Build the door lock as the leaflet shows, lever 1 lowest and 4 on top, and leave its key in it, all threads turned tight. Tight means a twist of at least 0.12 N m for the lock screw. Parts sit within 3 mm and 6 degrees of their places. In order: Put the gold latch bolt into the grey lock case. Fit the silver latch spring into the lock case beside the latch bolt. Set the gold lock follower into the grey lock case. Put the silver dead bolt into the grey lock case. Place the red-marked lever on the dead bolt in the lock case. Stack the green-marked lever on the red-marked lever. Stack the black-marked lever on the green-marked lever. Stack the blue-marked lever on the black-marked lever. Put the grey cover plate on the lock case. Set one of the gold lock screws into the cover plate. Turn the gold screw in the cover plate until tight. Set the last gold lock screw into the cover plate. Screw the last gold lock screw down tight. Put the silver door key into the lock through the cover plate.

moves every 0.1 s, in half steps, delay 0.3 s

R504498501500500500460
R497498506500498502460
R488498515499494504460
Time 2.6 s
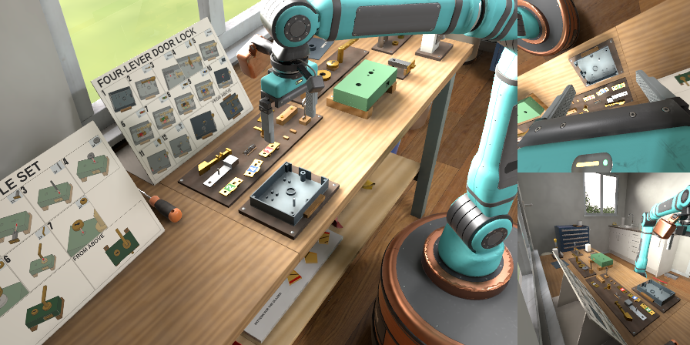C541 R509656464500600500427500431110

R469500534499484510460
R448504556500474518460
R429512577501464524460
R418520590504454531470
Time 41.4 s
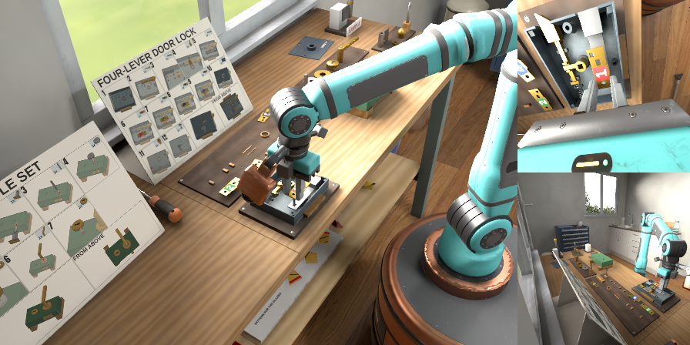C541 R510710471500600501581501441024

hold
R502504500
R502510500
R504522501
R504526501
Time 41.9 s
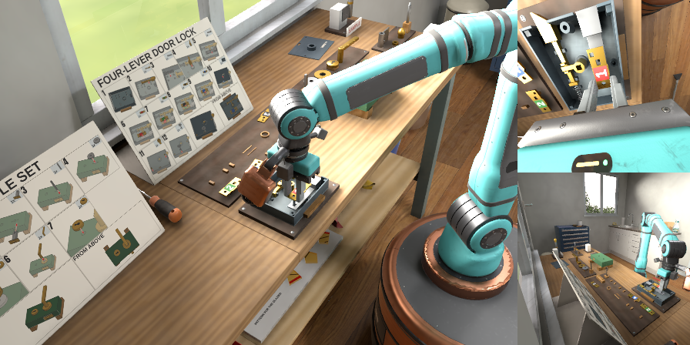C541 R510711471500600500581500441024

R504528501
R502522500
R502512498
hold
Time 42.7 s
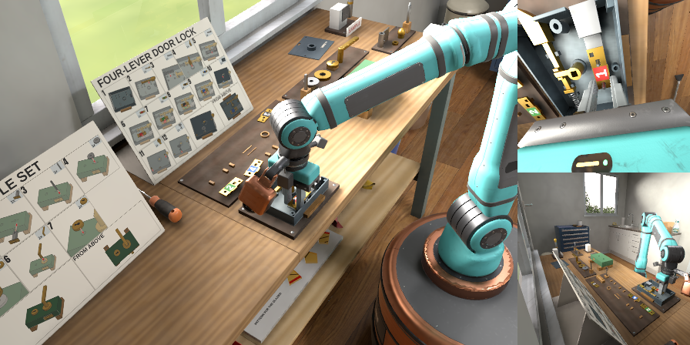C541 R510717471500600500581500441024

hold
R502500500
hold
hold
R502500500500498500510
R502500500500498500506
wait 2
R504490501
R502476500
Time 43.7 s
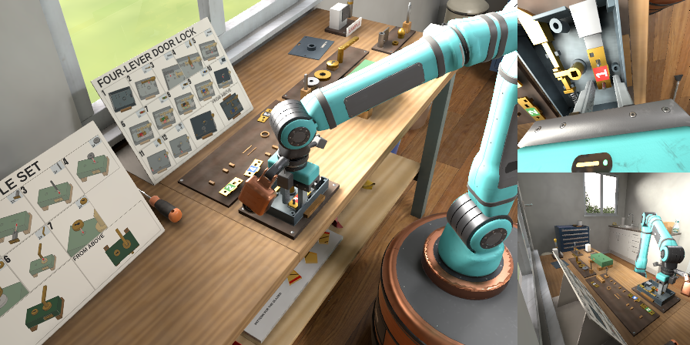C541 R510718471500600500581500442033

R500460500500500502500
R496450501499500506500
R477450507498502514500
R450458516497502526500
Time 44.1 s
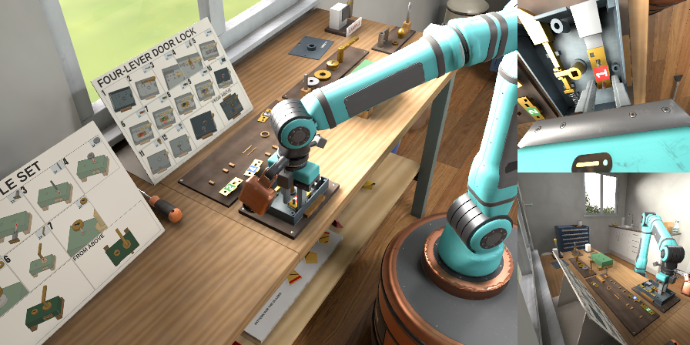C541 R510717471500600500581500442030

R418470524494500533500
R397480529493500539500
R384488535496500532508
R380492537498500516500
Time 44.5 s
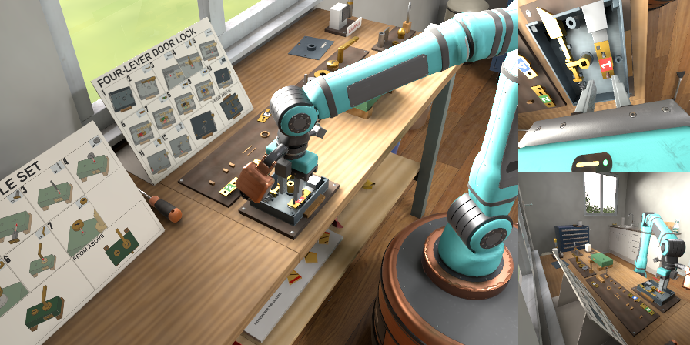C541 R507709472494600499581504441030

R382498539503500494500
R392506538505500474500
R411512535508500467500
R432518529509500465500
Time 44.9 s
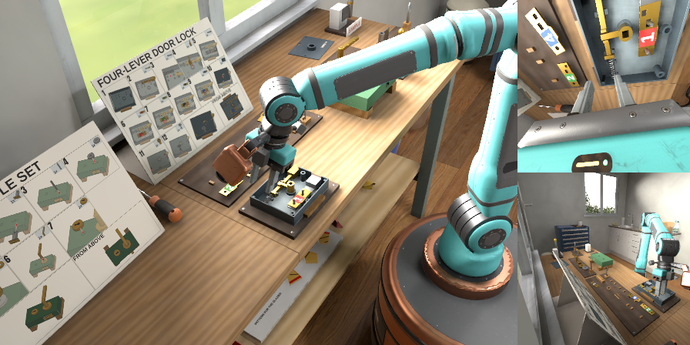C541 R488706477476597496579517441038

R457518521505500474500
R478516511
R496510503
R502504500
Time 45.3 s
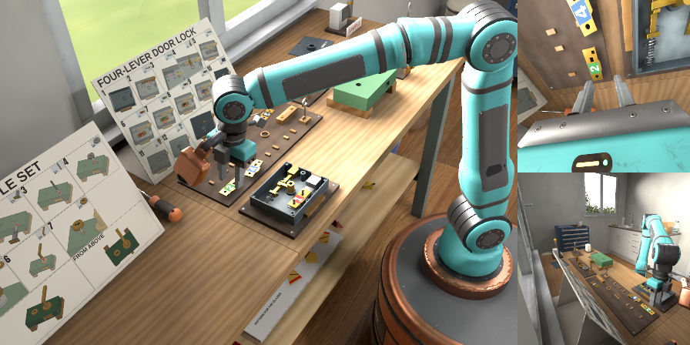C541 R471708483492600499581506441038

hold
hold
hold
hold
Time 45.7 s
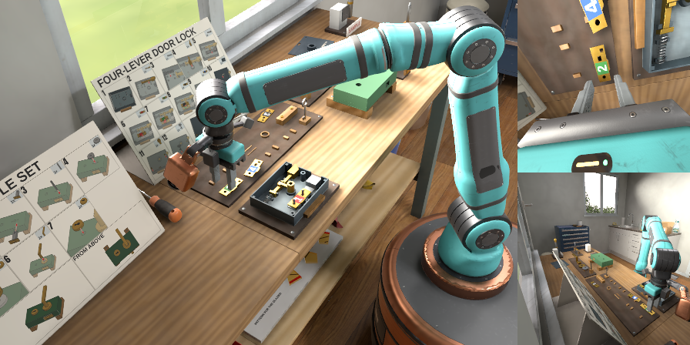C541 R468711485499600500581501441038

hold
hold
R502496498
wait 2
R502508498500500498500
R502520498
R502530498
R502530498498500498500
R504522501
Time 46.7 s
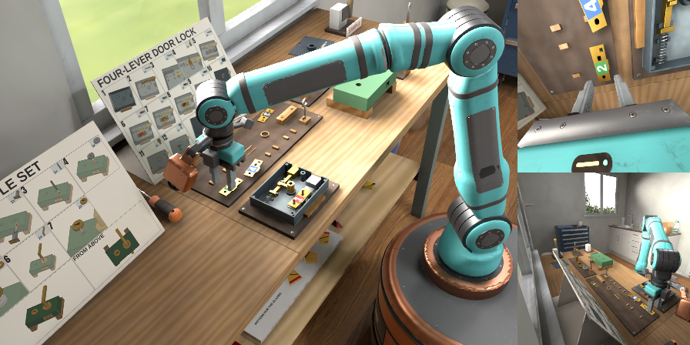C541 R468712484499600500581501441038

R502516500
R502508500
hold
hold
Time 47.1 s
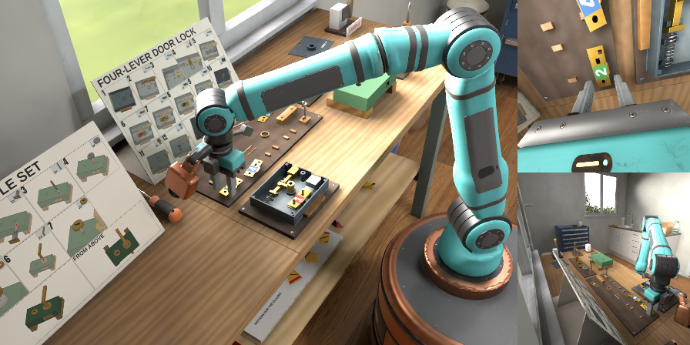C541 R468717484500600500581499441038

R504498501500500500462
hold
hold
hold
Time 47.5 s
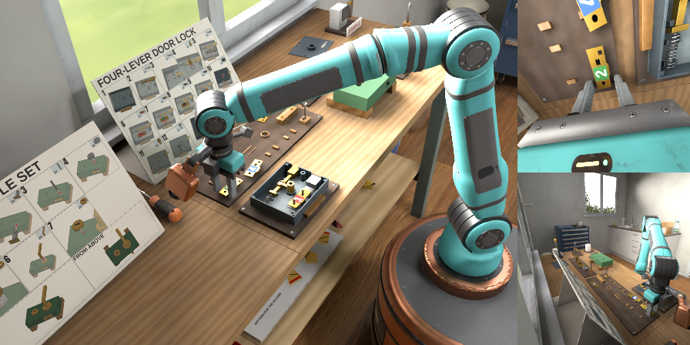C541 R468718484500600500581499441038

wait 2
R504480499499500506500
R509460495498500512500
R530438488497500524500
R553430479496500534500
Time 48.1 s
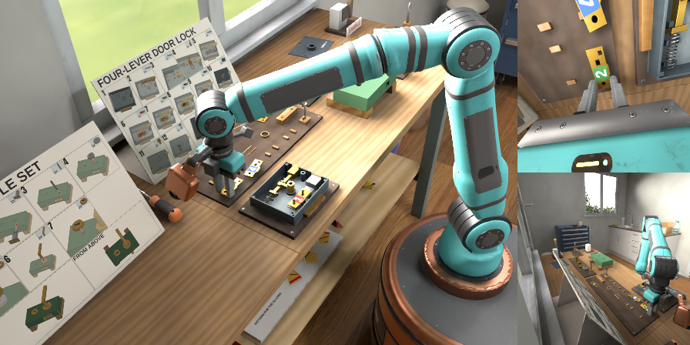C541 R468718484501600500581499441024

R581436470493500539500
R601448465493500535500
R618466463495500520500
R628480460500500498500
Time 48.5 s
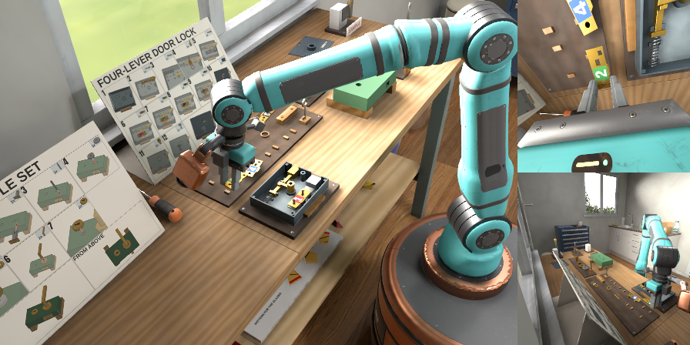C541 R473709482487599498580509441024

R628496462503500478500
R623510466507500465500
R602526473507500461500
R577534480507500465500
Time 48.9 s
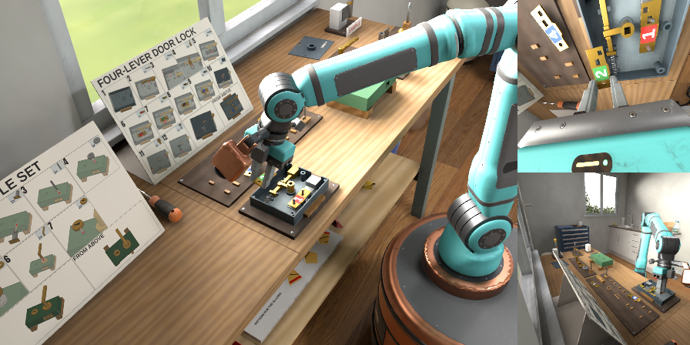C541 R493704476477597496579516441024

R544534490503500476500
R521526495
R508512499501500496500
hold
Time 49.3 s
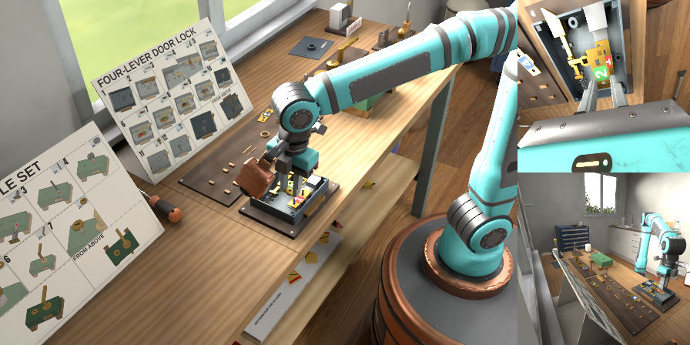C541 R509708471497600500581503441024

R502498500
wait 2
R502504500500502500500
R502510500
R502518500
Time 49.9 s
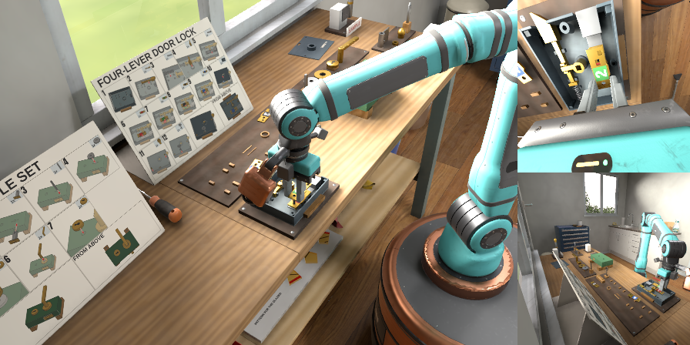C541 R510711471500600500581500441024

R502522500
R502522500
R502518500
R502510500
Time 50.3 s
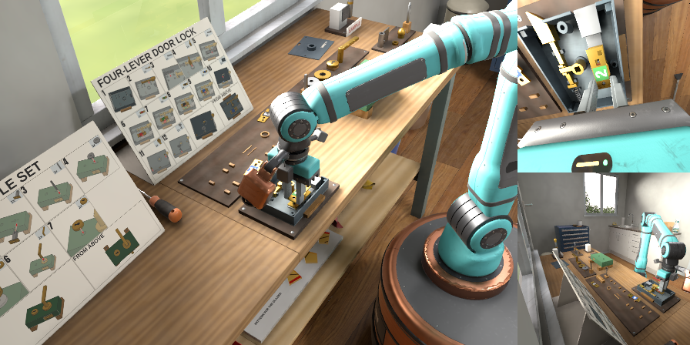C541 R510713471500600500580500440024

hold
hold
R502498500500500500510
R502498500500500500506
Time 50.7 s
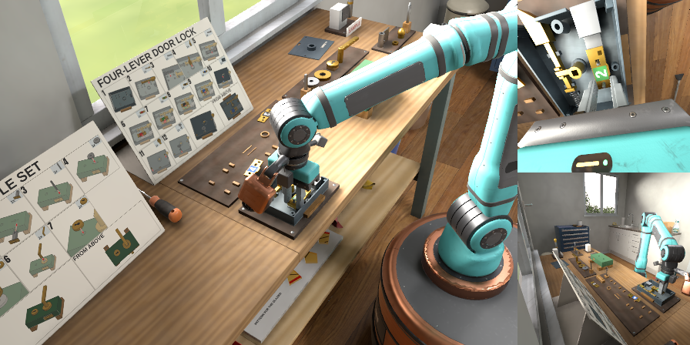C541 R510716471500600500580500440024

R502496498
R504484499
R504470501
R501456506500500502500
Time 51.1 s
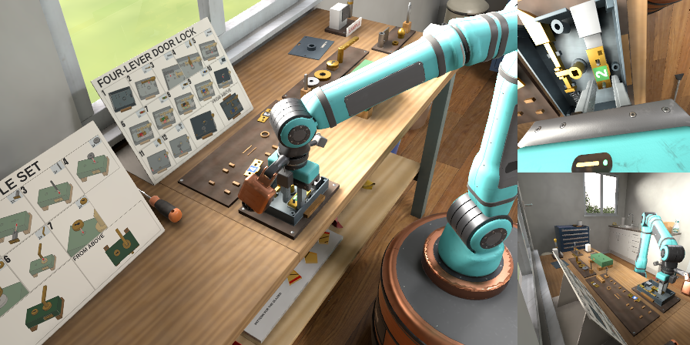C541 R510716471500600500580500440030

R498452518499500506500
R494458544500498512500
R490466575502498518500
R484476605505496525500
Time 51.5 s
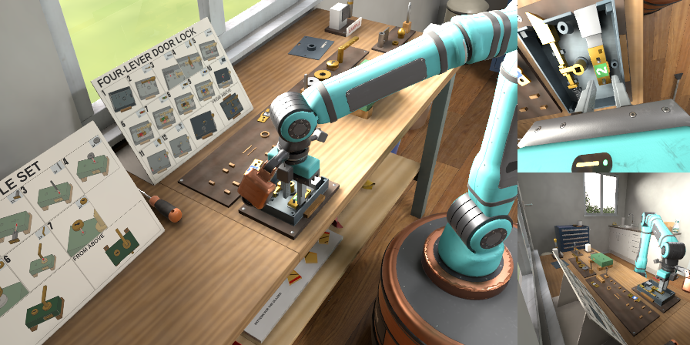C541 R510712471500600500580500440030

R480482622505496527508
R479486628506496529500
R479490632504496529500
R479490632505494527500
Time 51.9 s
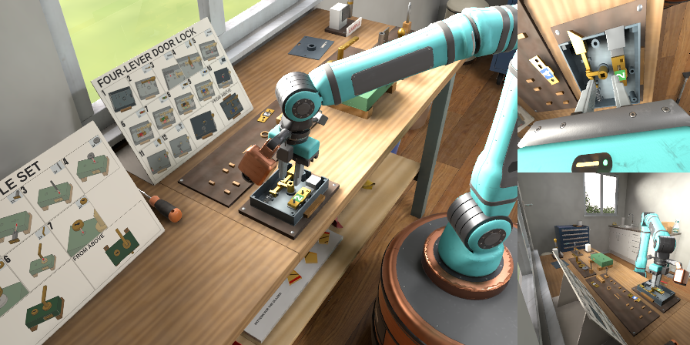C541 R508707484489599501581509442030

R480494635505494523500
R483494633506494515500
R485496633505494509500
R487498633504494501500
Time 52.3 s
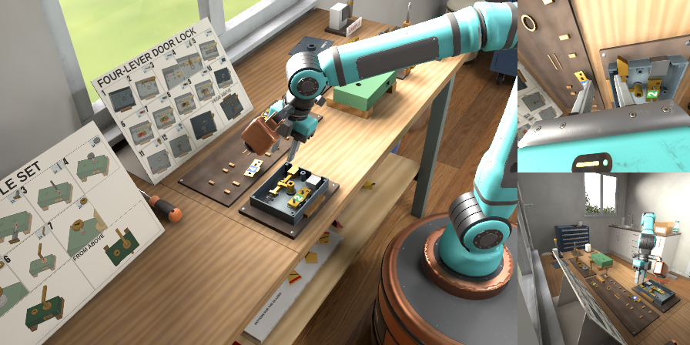C541 R504705506474596502580523444038

R487502633503494492500
R489504632502494484500
R491506632501494478500
R491506630499496474500
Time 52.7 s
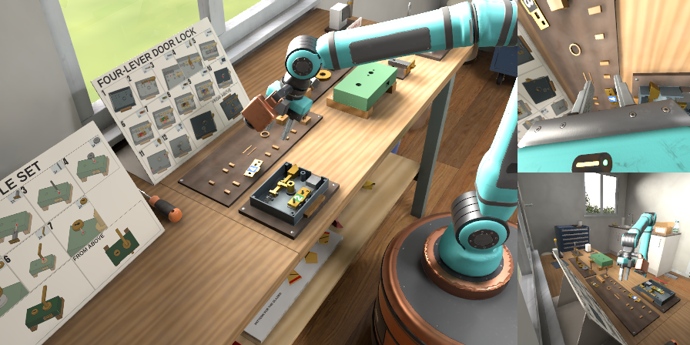C541 R501705528469595503581527448038

R493510630500496472500
R493514628500496472500
R494518622500496472500
R497522600499496476500
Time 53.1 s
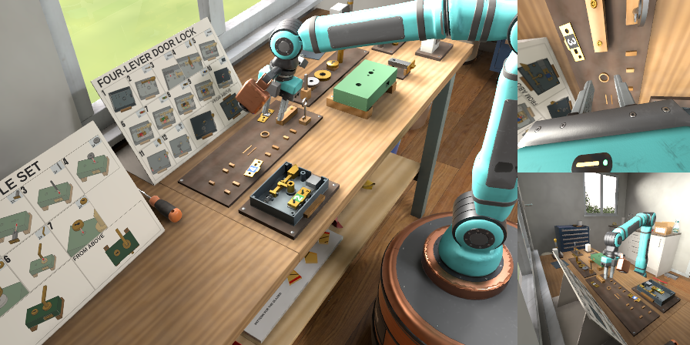C541 R499706550481598501585517450038

R498526574499498480500
R501522542
R502516518501500494500
hold
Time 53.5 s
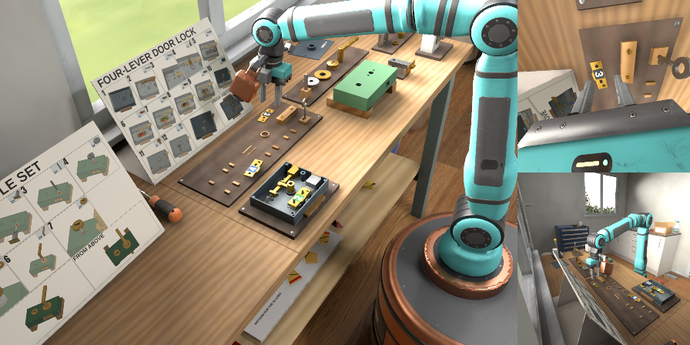C541 R498709570496600500588503453038

R502502498
hold
hold
R500510500
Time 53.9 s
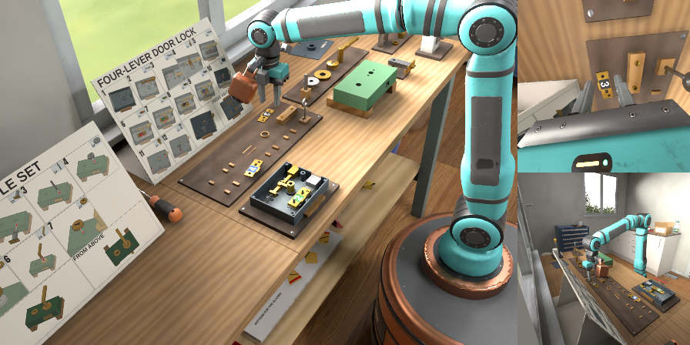C541 R498712574500600500588500453038

R500522500
R500532500
R502532500
R502526498
R502518498
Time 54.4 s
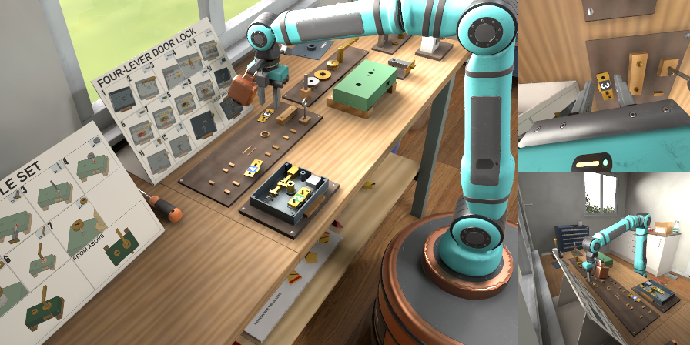C541 R497715574500600500588500453038

R502508500
R502502500
hold
R502498500500500500462
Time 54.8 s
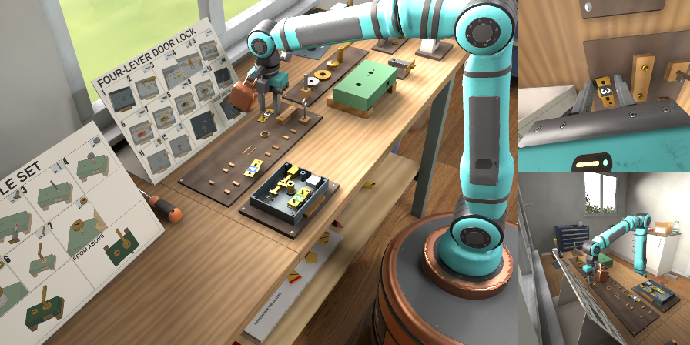C541 R497720574500600500588500453038

hold
hold
hold
hold
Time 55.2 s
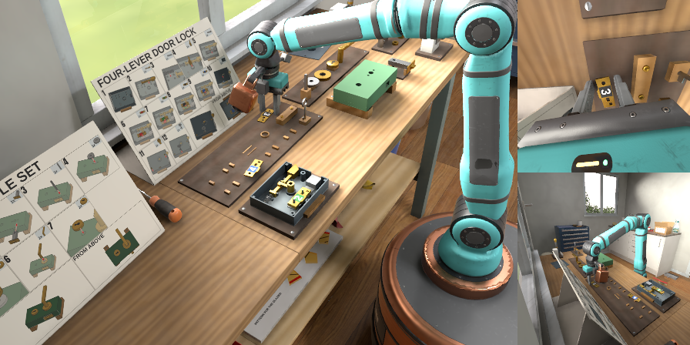C541 R497720574501600500588500453026

hold
R503480494499510504500
R502462484501522508500
R506446456500544514500
R508442426499562520500
R511450403497576524500
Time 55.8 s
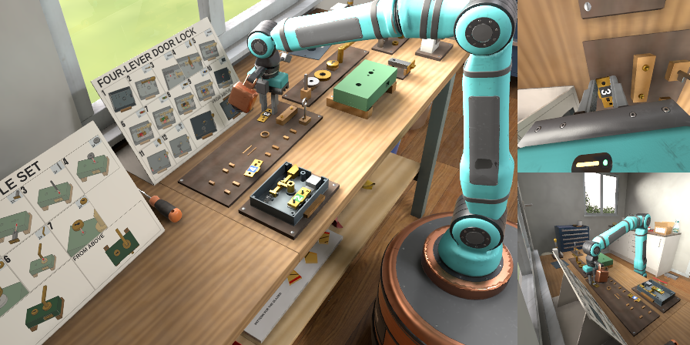C541 R497719573500600500587500450024

R510458394492580527500
R510468396488582527500
R509476400487582524500
R510480405483582522500
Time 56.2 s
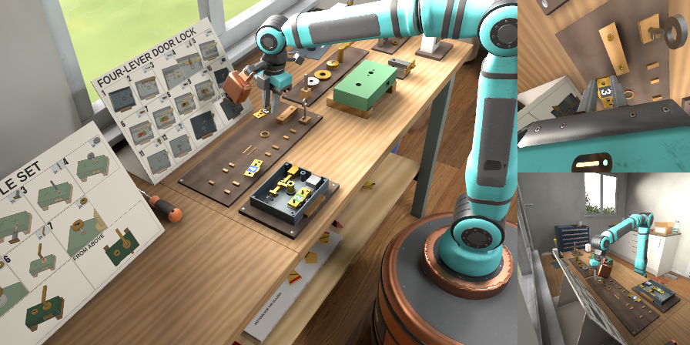C541 R498710561489599502563508423024

R510482409481582520500
R511484413480582517500
R509486414478582515500
R511488417476582513500
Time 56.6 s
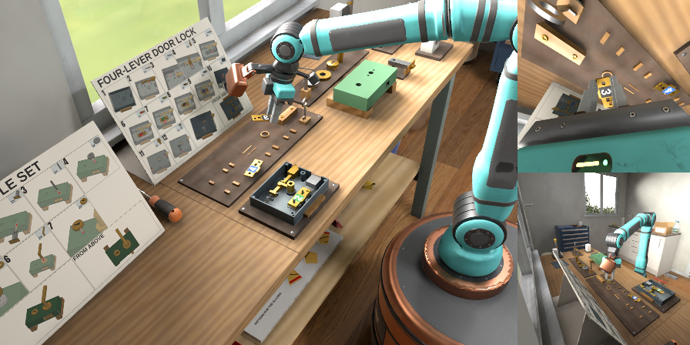C541 R499707544476597503519507402024

R511490417474582511500
R513490419473584507500
R513494419471584504500
R513492419472582500500
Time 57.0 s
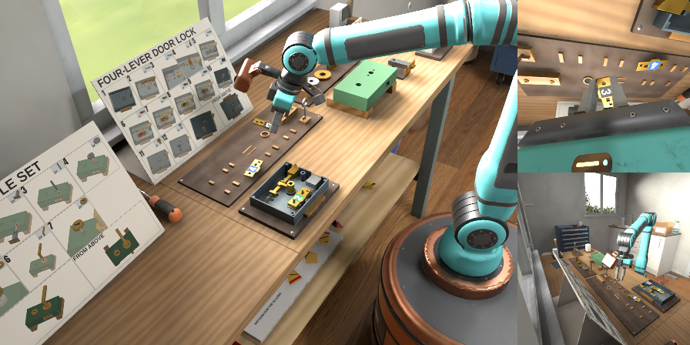C541 R500705530469595504471494405024

R515494417472582496500
R515494415475582493500
R515498413475582491500
R518498410476582487500
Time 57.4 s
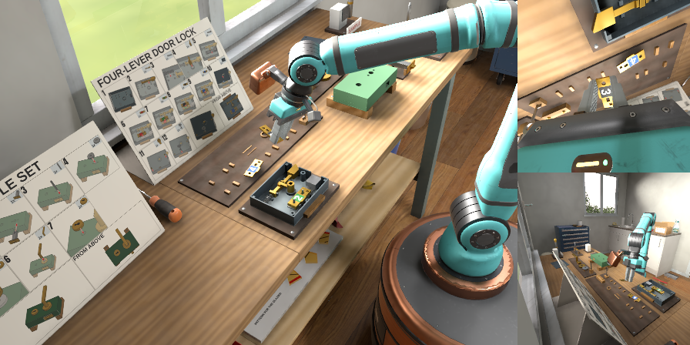C541 R502704516469595504430480432024

R520500406478582485500
R521500402478584483500
R522504396483582480500
R520508390485582478500
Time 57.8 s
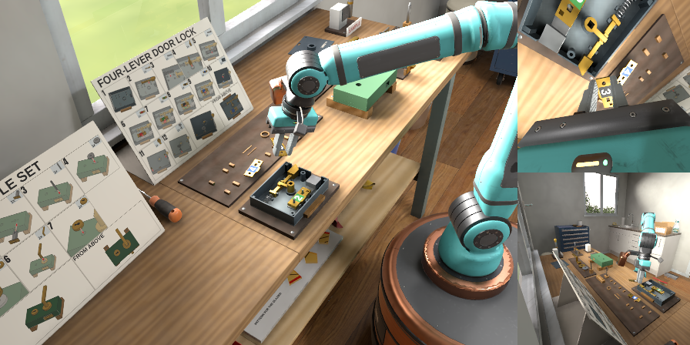C541 R505704501476597503406477476024

R521514388487580476500
R521522400489576476500
R519528420492566481500
R512528451496544487500
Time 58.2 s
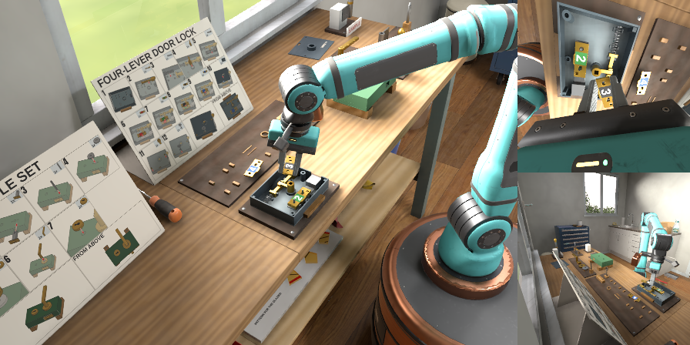C541 R508705484488599502404488525024

R507522477497522494500
R503512494
R502504500
R502500500500500500500
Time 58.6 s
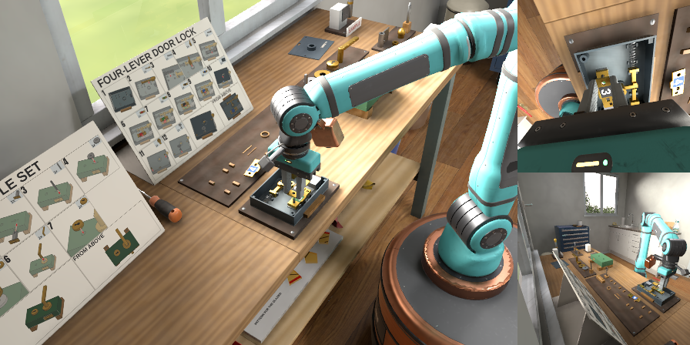C541 R510710471499600501418499558024

hold
hold
hold
R504502501
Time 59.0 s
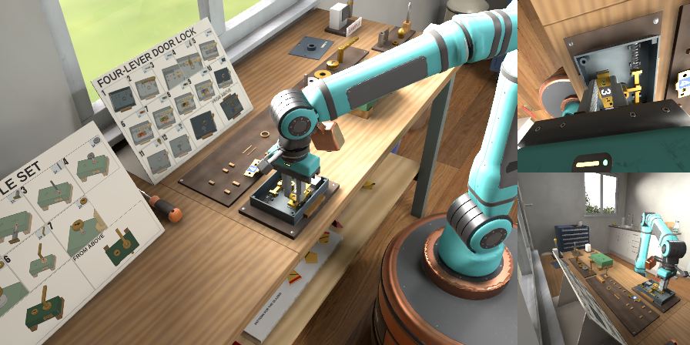C541 R510711471500600500419500559024

R504506501
R504512501
R502516500
R502516500
R502514500
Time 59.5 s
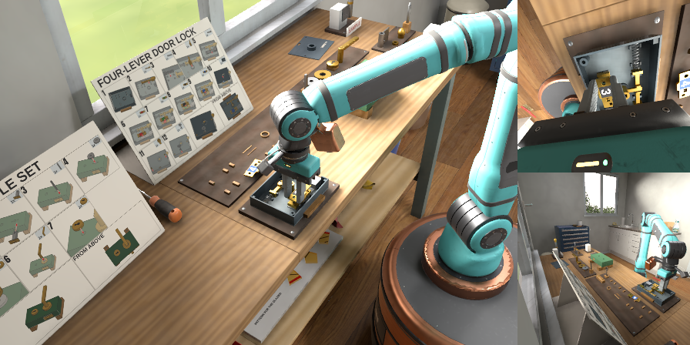C541 R510712471500600500419500559024

hold
R504502501
hold
hold
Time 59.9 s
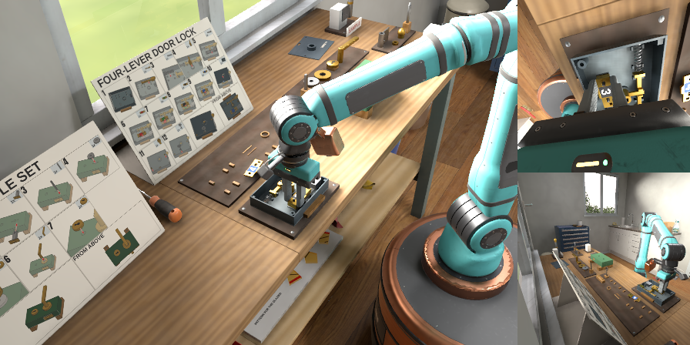C541 R510715471500600500419500559024

R502498500500498500510
R502498500500498500506
hold
hold
R502490500
